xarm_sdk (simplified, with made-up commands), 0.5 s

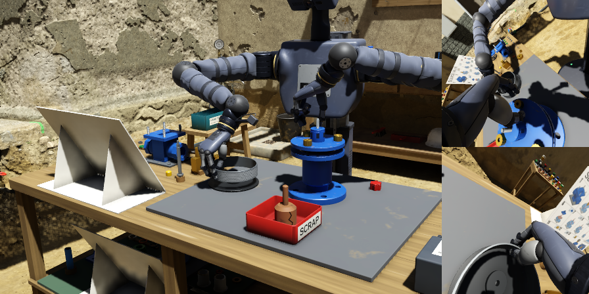R 590 -159 58, 1 1 -100, 89 -46 0, 0, tips 15 41 123, 24 51 126, 7 51 124, -10 41 57, -21 40 52. L 475 103 213, 0 0 -100, 23 97 0, 41, tips 14 -18 124, 23 -74 126, 7 -75 125, -9 -40 66, -21 -39 59. Camera 1776 532 536, -84 -47 -27, -48 88 -5
right.set_servo_cartesian([590.1, -159.4, 57.6, 179.8, -0.6, 62.9])
right.set_gripper_position(0)
right.move_thumb(15.0, 40.9, 123.4)
right.move_index(23.8, 50.5, 125.7)
right.move_middle(6.6, 51.3, 124.5)
right.move_ring(-9.6, 40.9, 57.2)
right.move_little(-21.2, 40.0, 52.4)
left.set_servo_cartesian([475.1, 103.3, 213.4, -179.9, 0.2, 166.5])
left.set_gripper_position(364)
left.move_thumb(14.2, -18.5, 124.4)
left.move_index(23.5, -74.5, 125.9)
left.move_middle(6.7, -74.6, 125.4)
left.move_ring(-9.4, -40.1, 65.7)
left.move_little(-21.1, -38.9, 59.3)

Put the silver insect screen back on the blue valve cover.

right.set_servo_cartesian([587.5, -134.6, 176.4, 180.0, -0.1, 73.8])
right.set_gripper_position(4)
right.move_thumb(23.2, 85.9, 90.9)
right.move_index(15.7, 23.7, 110.6)
right.move_middle(3.5, 29.0, 108.4)
right.move_ring(-10.2, 43.5, 55.5)
right.move_little(-21.2, 41.0, 51.4)
left.set_servo_cartesian([405.7, 196.8, 196.8, -179.7, 0.0, 194.2])
left.set_gripper_position(409)
left.move_thumb(14.6, -15.9, 124.4)
left.move_index(23.5, -77.3, 125.9)
left.move_middle(6.6, -77.4, 125.3)
left.move_ring(-9.5, -40.2, 65.8)
left.move_little(-21.4, -38.8, 58.6)
